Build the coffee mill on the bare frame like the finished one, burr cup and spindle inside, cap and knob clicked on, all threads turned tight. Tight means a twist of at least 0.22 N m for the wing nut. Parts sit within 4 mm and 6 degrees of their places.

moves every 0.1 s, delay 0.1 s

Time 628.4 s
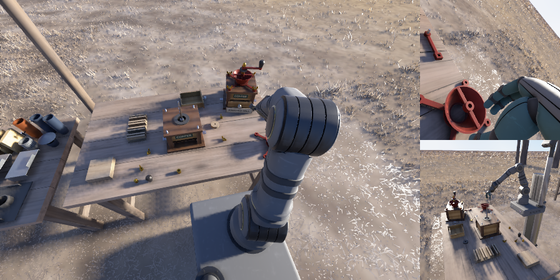C555 R579645367500600500589500546040t512513605i518565606m503566605e542549292 E489554

R500551499
R500542499
R500530500
R501517500
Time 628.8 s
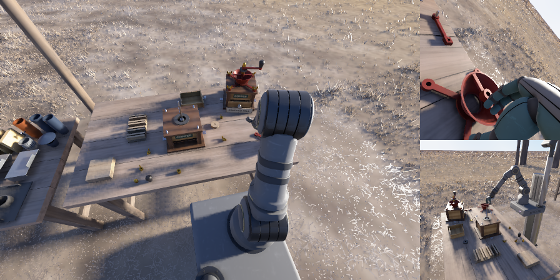C555 R579662367501600499588500547040t512513605i518565606m503566605e541555303 E489554

hold
hold
hold
R504492503500501500500
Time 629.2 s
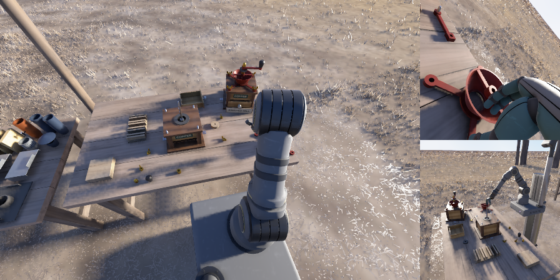C555 R579665367501600499588499547040t512513605i518565606m503566605e540557306 E489554

R511485506
R524482513500502501500
R535486518500503501500
R539497521500503501500
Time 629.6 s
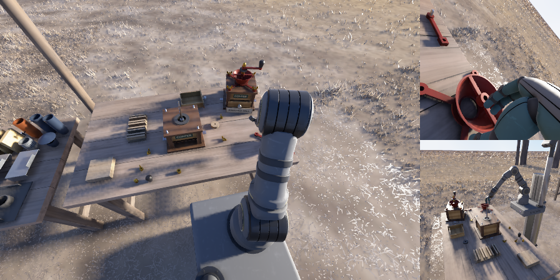C555 R586660370500600499589500545040t512513605i518565606m503566605e544557306 E489554

R537506520500503500500
R526514514
R515516508501502500500
R506512503
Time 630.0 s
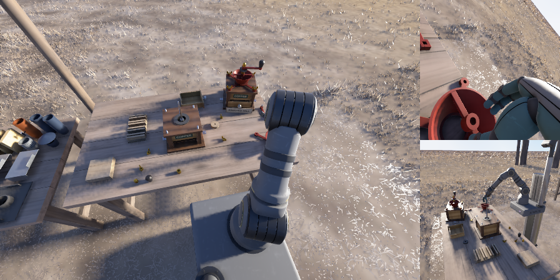C555 R596664376500600499591501542040t512513605i518565606m503566605e549562312 E489554

R502506501
hold
hold
hold
hold
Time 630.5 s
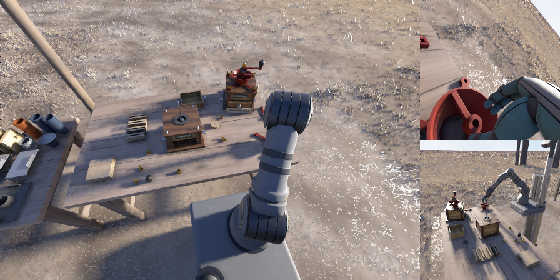C555 R597665376500600500591500542040t512513605i518565606m503566605e549563313 E489554

hold
R499500500
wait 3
R501507500
R501513500500499500500
